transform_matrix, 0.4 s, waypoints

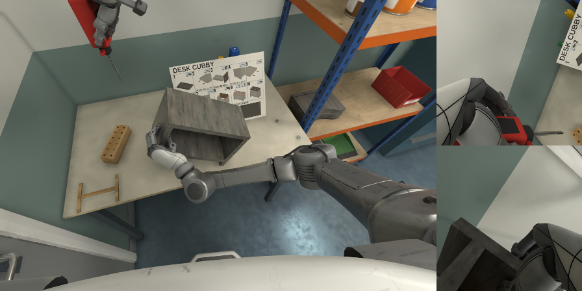R 558 152 1032, 100 10 0, -9 88 47, 11, tips 16 32 134, 25 59 136, 7 60 135, -12 60 132. L 664 240 1303, 1 53 -85, -100 5 2, 35, tips 14 -24 134, 25 -76 136, 7 -76 135, -11 -75 131. Base. Head -5 56. Camera 128 -4 1573, 55 -5 -83, -9 -100 0
right matrix: -0.048 -0.087 0.995 0.558 0.471 0.877 0.099 0.152 -0.881 0.473 -0.001 1.032; gripper: 0.011; thumb: 0.016 0.032 0.134; index: 0.025 0.059 0.136; middle: 0.007 0.060 0.135; ring: -0.012 0.060 0.132
left matrix: -0.054 -0.999 0.007 0.664 -0.846 0.049 0.531 0.240 -0.531 0.023 -0.847 1.303; gripper: 0.035; thumb: 0.014 -0.024 0.134; index: 0.025 -0.076 0.136; middle: 0.007 -0.076 0.135; ring: -0.011 -0.075 0.131
base: 0.000 0.000 0.000
head: -0.089 0.976

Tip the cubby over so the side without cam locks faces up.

right matrix: -0.058 -0.080 0.995 0.563 0.647 0.756 0.099 0.099 -0.761 0.649 0.008 1.071; gripper: 0.000; thumb: 0.024 0.091 0.096; index: 0.018 0.024 0.115; middle: 0.005 0.046 0.128; ring: -0.012 0.049 0.127
left matrix: -0.054 -0.999 0.007 0.664 -0.845 0.049 0.532 0.240 -0.532 0.022 -0.847 1.305; gripper: 0.020; thumb: 0.030 -0.075 0.110; index: 0.022 -0.045 0.124; middle: 0.006 -0.060 0.128; ring: -0.010 -0.066 0.129
